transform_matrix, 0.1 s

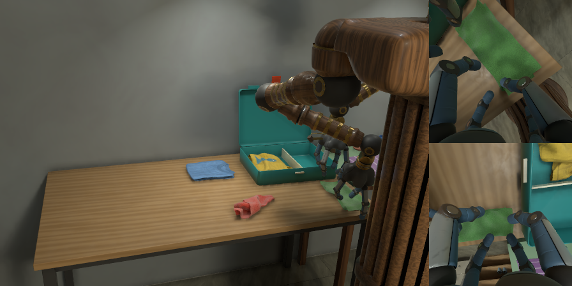R 566 -108 98, 0 0 -100, 57 -82 0, 74, tips 0 -60 179, 35 0 179, 0 34 179, -35 0 179. L 389 -94 56, 36 -5 -93, -2 -100 5, 28, tips 0 13 179, 70 0 179, 0 -35 178, -108 0 178. Base. Camera -897 902 872, 89 -28 -37, -29 -96 3
right matrix: 0.823 0.568 0.005 0.566 0.568 -0.823 0.002 -0.108 0.005 0.001 -1.000 0.098; gripper: 0.074; thumb: 0.000 -0.060 0.179; index: 0.035 0.000 0.179; middle: 0.000 0.034 0.179; ring: -0.035 0.000 0.179
left matrix: 0.934 -0.018 0.357 0.389 0.002 -0.999 -0.053 -0.094 0.357 0.050 -0.933 0.056; gripper: 0.028; thumb: 0.000 0.013 0.179; index: 0.070 0.000 0.179; middle: 0.000 -0.035 0.178; ring: -0.108 0.000 0.178
base: 0.000 0.000 0.000

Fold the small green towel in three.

right matrix: 0.823 0.568 0.005 0.567 0.568 -0.823 0.002 -0.109 0.005 0.001 -1.000 0.099; gripper: 0.075; thumb: 0.000 -0.060 0.178; index: 0.036 0.000 0.179; middle: 0.000 0.035 0.178
left matrix: 0.934 -0.017 0.357 0.389 0.002 -0.999 -0.053 -0.095 0.357 0.051 -0.933 0.055; gripper: 0.036; thumb: 0.000 0.012 0.179; index: 0.069 0.000 0.179; middle: 0.000 -0.044 0.179; ring: -0.114 0.000 0.176
